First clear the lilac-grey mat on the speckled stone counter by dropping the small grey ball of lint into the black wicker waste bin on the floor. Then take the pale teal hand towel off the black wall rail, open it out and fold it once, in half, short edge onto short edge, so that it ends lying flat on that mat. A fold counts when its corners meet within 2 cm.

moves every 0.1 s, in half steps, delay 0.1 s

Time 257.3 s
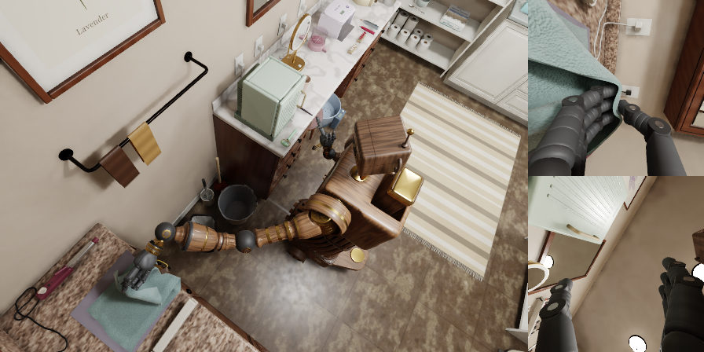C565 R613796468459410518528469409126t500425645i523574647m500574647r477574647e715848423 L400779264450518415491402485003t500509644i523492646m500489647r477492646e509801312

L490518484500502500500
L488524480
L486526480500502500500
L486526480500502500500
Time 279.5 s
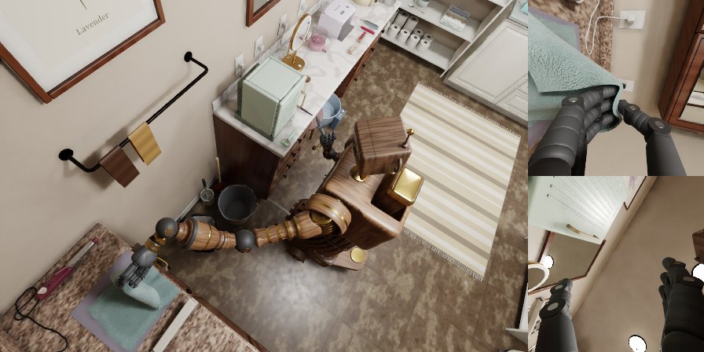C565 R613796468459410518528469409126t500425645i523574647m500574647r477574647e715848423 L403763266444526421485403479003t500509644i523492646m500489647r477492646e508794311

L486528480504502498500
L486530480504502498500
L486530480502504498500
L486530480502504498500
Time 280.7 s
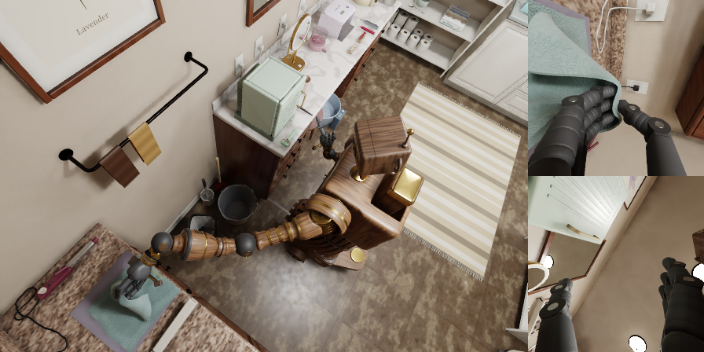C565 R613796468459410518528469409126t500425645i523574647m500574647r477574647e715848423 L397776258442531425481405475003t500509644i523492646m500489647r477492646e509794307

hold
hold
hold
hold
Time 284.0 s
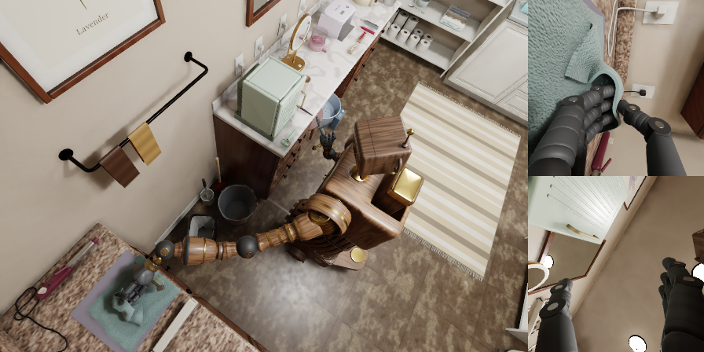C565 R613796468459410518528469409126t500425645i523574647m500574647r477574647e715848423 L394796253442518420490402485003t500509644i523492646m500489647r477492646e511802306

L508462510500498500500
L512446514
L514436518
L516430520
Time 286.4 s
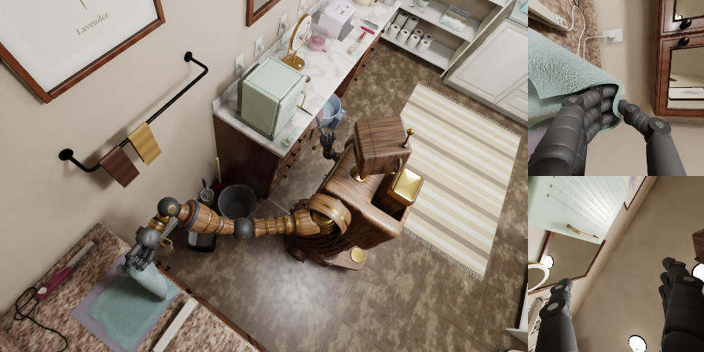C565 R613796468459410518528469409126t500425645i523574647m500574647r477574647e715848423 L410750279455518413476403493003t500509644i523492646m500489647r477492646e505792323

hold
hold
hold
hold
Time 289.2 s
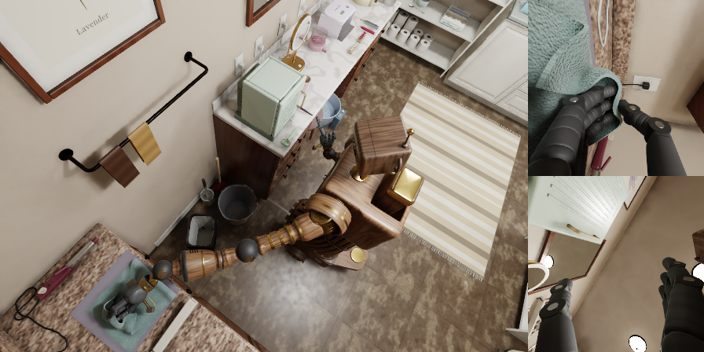C565 R613796468459410518528469409126t500425645i523574647m500574647r477574647e715848423 L386795241428518433487402488003t500509644i523492647m500489647r477493646e511794301

L512434520500490500500
L516424526500490500500
L517424528500492500500
L519426530500492500500
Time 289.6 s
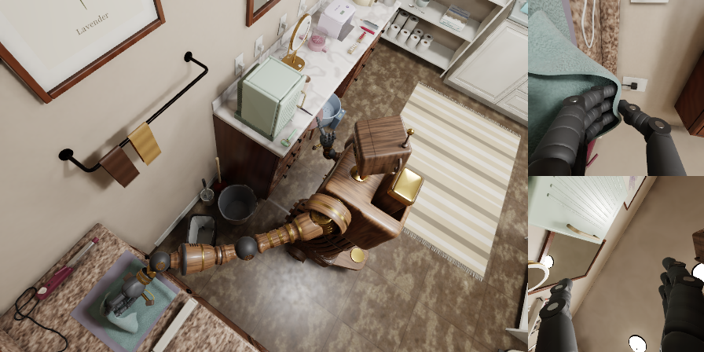C565 R613796468459410518528469409126t500425645i523574647m500574647r477574647e715848423 L388782246432518429488402487003t500509644i523492647m500489647r477492646e510792303

L523428532500490500500
L527430539500490500500
L529436543500490500500
L533440545500492500500
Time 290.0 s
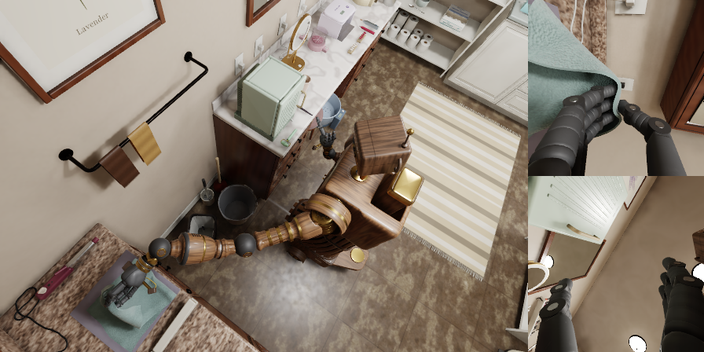C565 R613796468459410518528469409126t500425645i523574647m500574647r477574647e715848423 L394766253437518424488402486003t500509644i523492647m500489647r477492647e509791306

L535446549500492500500
R502498498 L539450553498492500500
L539452555498494502500
L539462557500496500500
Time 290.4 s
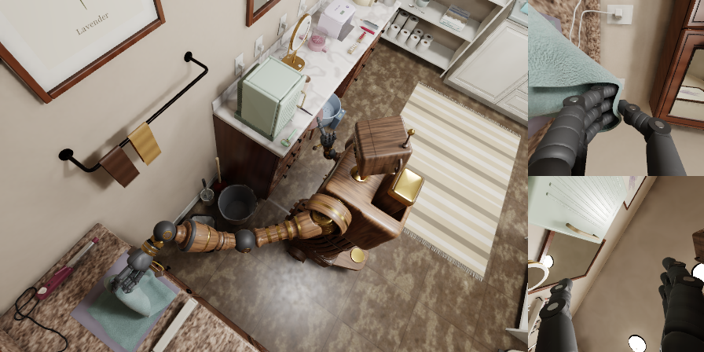C565 R614796468460410518528469409126t500425645i523574647m500574647r477574647e716848422 L402755265442518421489402486003t500509644i523492647m500489647r477492647e507792311

L543468557500496500500
L547474561500496500500
R502500500 L547482565
L545490565500498500500
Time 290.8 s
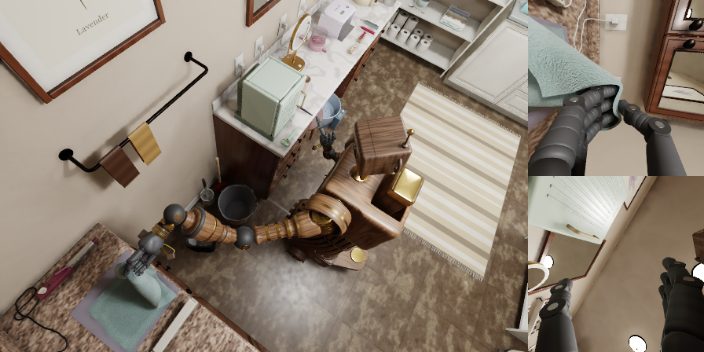C565 R613796468459410518528469409126t500425645i523574647m500574647r477574647e715849422 L412748278443518420490402486003t500509644i523492647m500489647r477492647e507795315

R502500500 L545496567
L547504567
L547510565
L545516563
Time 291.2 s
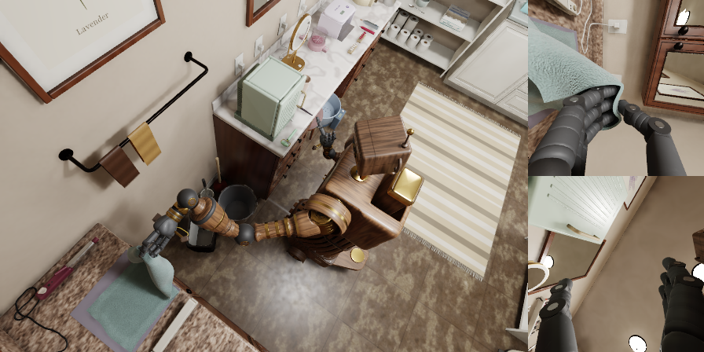C565 R613796468459410518528469409126t500425645i523574647m500574647r477574647e715848423 L422748292444518419490402486003t500509644i523492647m500489647r477492647e508801320

L545524563
L543532563498500502500
L539536559494500506500
L535548551490500508500
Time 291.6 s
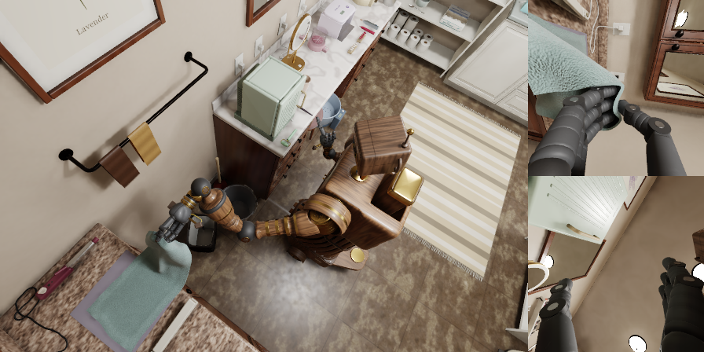C565 R613796468459410518528469409126t500425645i523574647m500574647r477574647e715848423 L431754306443516419491401487003t500509644i523492647m500489647r477492647e510810325

L529562541488498510500
L520572526482498514500
L508576514476498516500
L496578502474500518500
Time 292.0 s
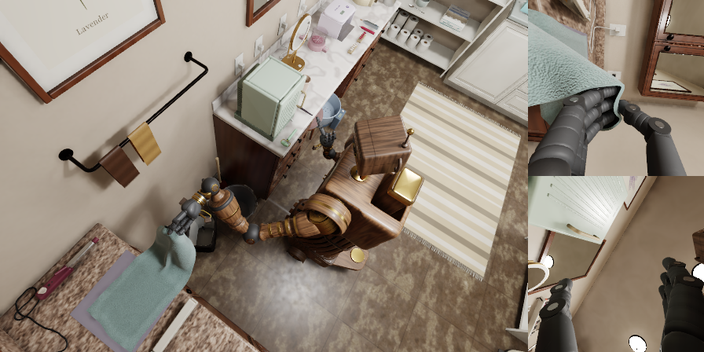C565 R613796469459410518528469409126t500425645i523574647m500574647r477574647e715848423 L437768314443501418500400499003t500510644i523492647m500489647r477492647e518825326

L486574490472500519500
L480570478470500521500
L475568470470502519500
L471566461472504517500
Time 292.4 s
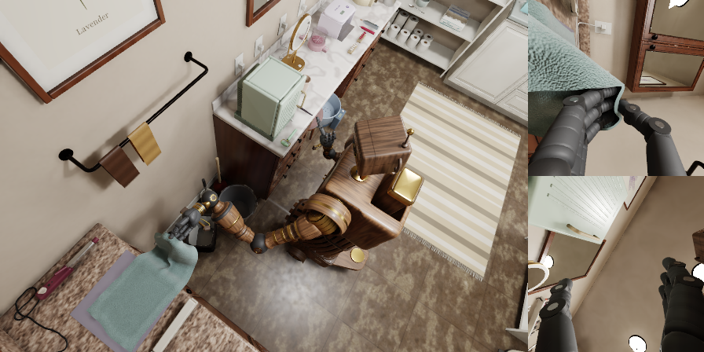C565 R613796468459410518528469409126t500425645i523574647m500574647r477574647e715848423 L434783311444475421515403521003t500510644i523492647m500489647r477492647e528837317

L467560457476504516500
L471550461480502514500
L477538470482502514500
L484522482488504510500
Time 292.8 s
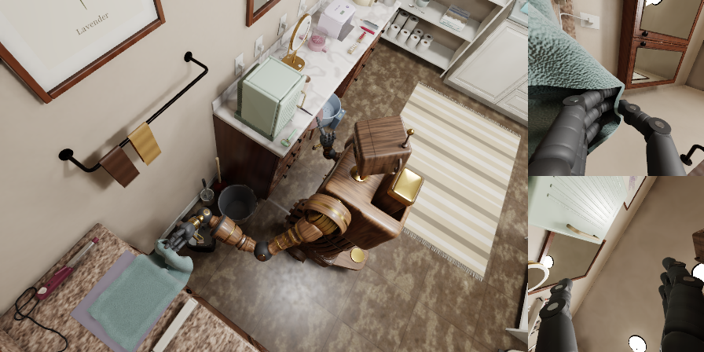C565 R613796468459410518528469409126t500425645i523574647m500574647r477574647e715848423 L427795303447455428526411537003t500510645i523492647m500489647r477492647e533839308

L494508492496502504500
hold
hold
hold
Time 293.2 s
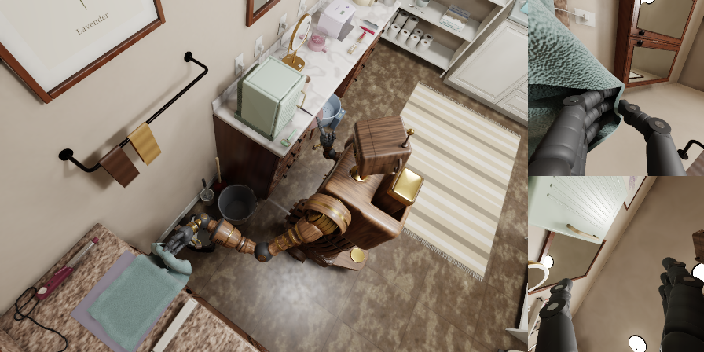C565 R613796468459410518528469409126t500425645i523574647m500574647r477574647e715848423 L426797301448450431529413540003t500510645i523492647m500489647r477492647e534839307

hold
hold
hold
hold
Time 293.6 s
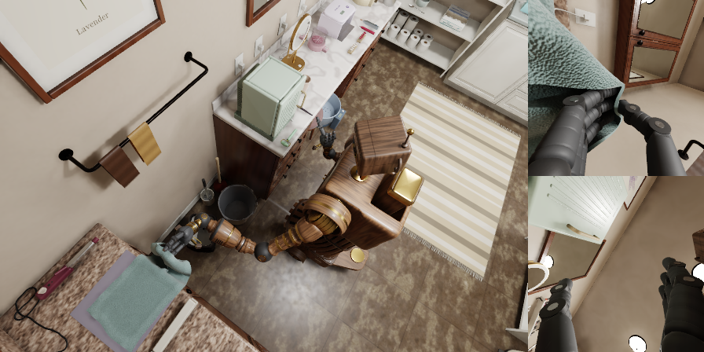C565 R613796468459410518528469409126t500425645i523574647m500574647r477574647e715848423 L426797301448451431529413540003t500510645i523492647m500489647r477492647e533839307

hold
hold
hold
hold
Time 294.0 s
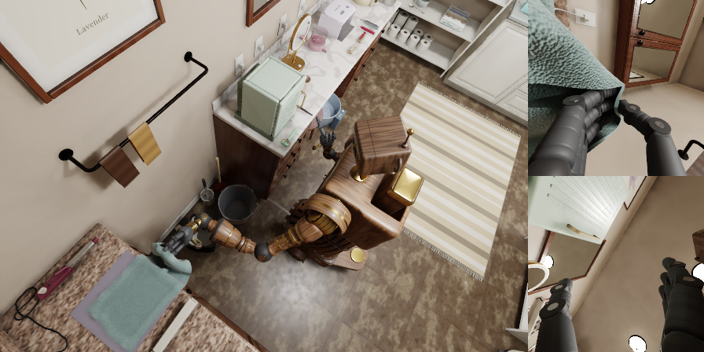C565 R613796468459410518528469409126t500425645i523574647m500574647r477574647e715848423 L426797301448451431529413540003t500510645i523492647m500489647r477492647e533839307

hold
hold
hold
hold
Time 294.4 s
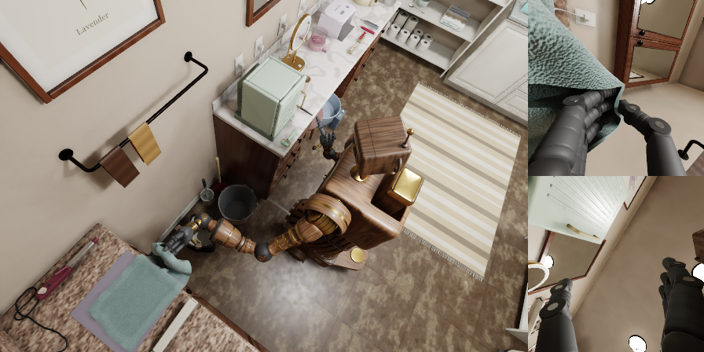C565 R613796468459410518528469409126t500425645i523574647m500574647r477574647e715848423 L426797301448451431529413540003t500510645i523492647m500489647r477492647e533839307

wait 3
L500514500500500502500
L502532502
L502552502
L502568502
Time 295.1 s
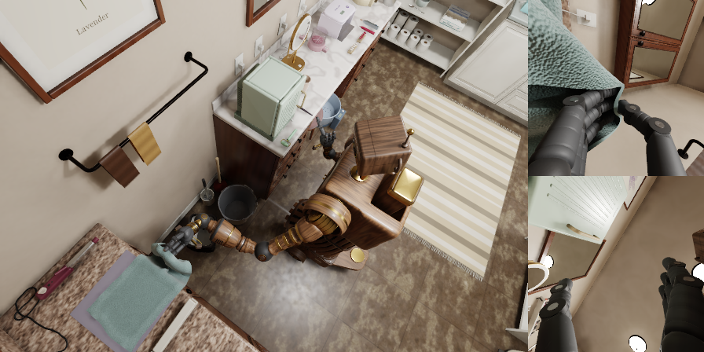C565 R613796468459410518528469409126t500425645i523574647m500574647r477574647e715848423 L426800302448450431530413540003t500510645i523492647m500489647r477492647e534840308

L504578504
L504580504
L502578502
L500578500
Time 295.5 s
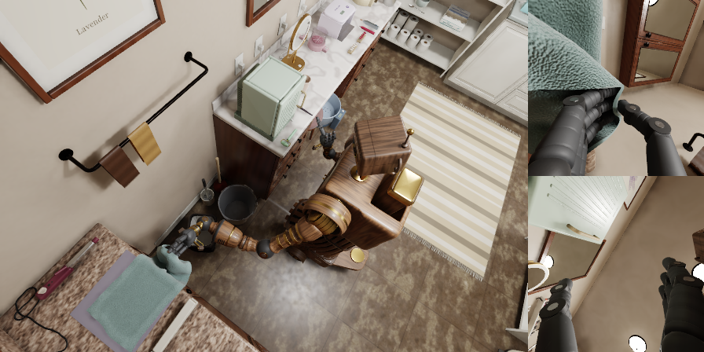C565 R613796468459410518528469409126t500425645i523574647m500574647r477574647e715848423 L426817302448450431530413540003t500510645i523492647m500489647r477492647e537844312

L500580500
L500580498
L500578498500500498500
L500570498
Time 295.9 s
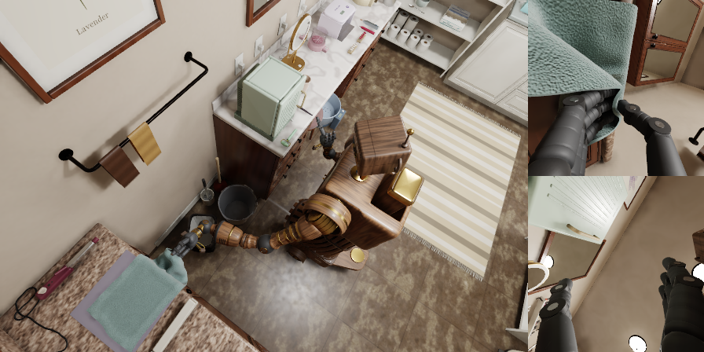C565 R613796468459410518528469409126t500425645i523574647m500574647r477574647e715848423 L426834302448450431530413540003t500510644i523492647m500489647r477492647e537846319

L498558498
L498540500
L500520500
hold
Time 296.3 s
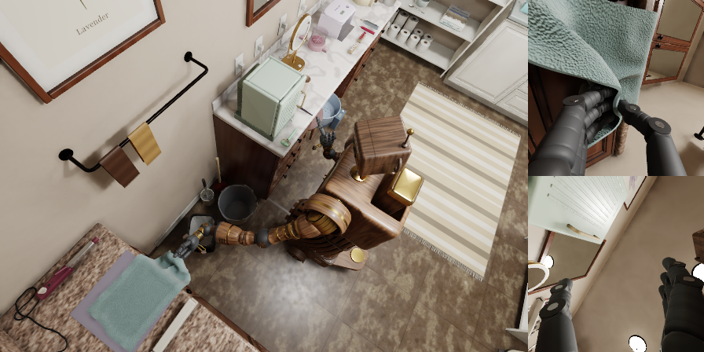C565 R613796469459410518528469409126t500425645i523574647m500574647r477574647e715848423 L426847302448450431530413540003t500510644i523492647m500489647r477492647e534845325

L502498498
R500500500 L500498500
L498500504
hold
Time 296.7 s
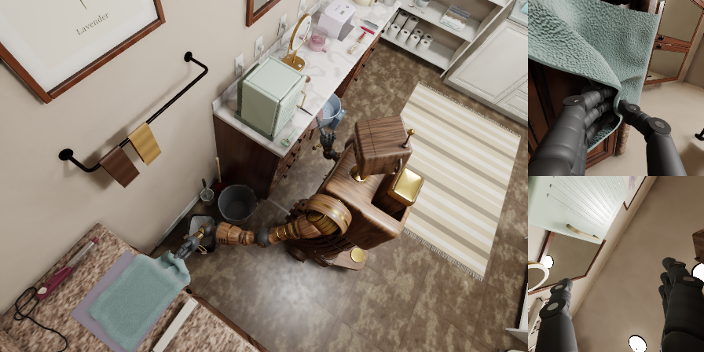C565 R613796468459410518528469409126t500425645i523574647m500574647r477574647e715848423 L426848302448450431529413540003t500510644i523492647m500489647r477492647e535845325

R502498500
hold
hold
hold
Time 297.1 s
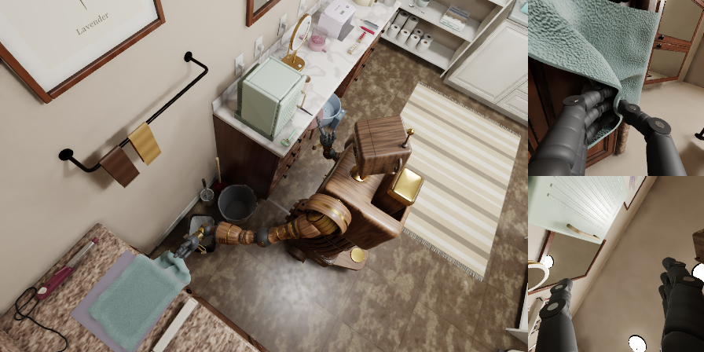C565 R613796469459410518528469409126t500425645i523574647m500574647r477574647e715848423 L426848302448450431529413540003t500510644i523492647m500489647r477492647e534844326

R500500498
hold
hold
hold
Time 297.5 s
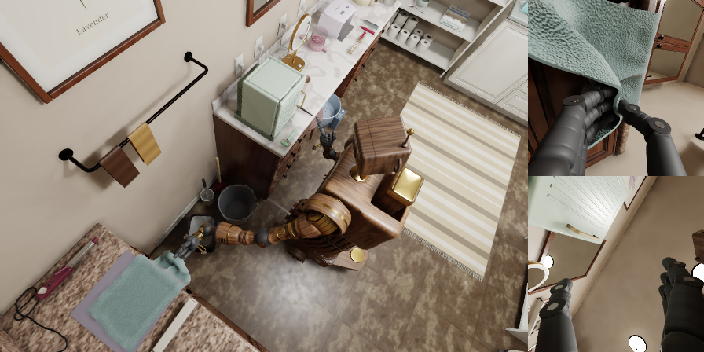C565 R613796468459410518528469409126t500425645i523574647m500574647r477574647e715848423 L426848302448450431529413540003t500510644i523492647m500489647r477492647e534845326

hold
hold
hold
hold
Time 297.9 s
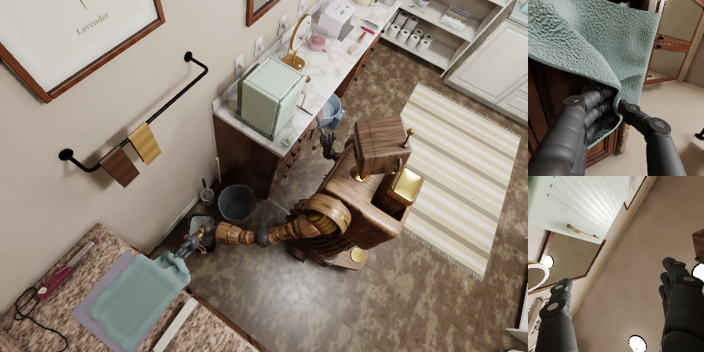C565 R613796468459410518528469409126t500425645i523574647m500574647r477574647e715848423 L426848302448450431529413540003t500510644i523492647m500489647r477492647e534845326

hold
hold
hold
L498500500
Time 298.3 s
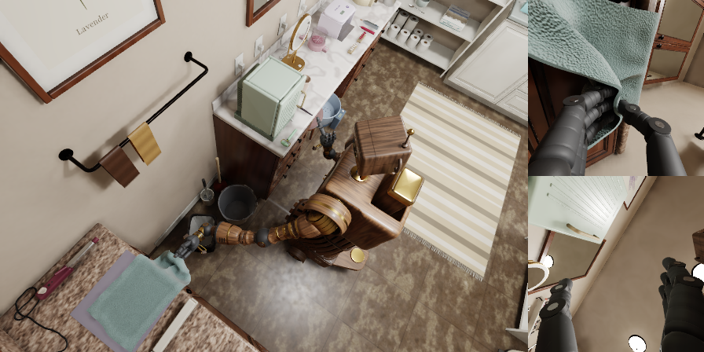C565 R614796468460410518528469409126t500425645i523574647m500574647r477574647e715848422 L426848302448450431530413540003t500510644i523492647m500489647r477492647e535845326

L498500498
hold
hold
hold
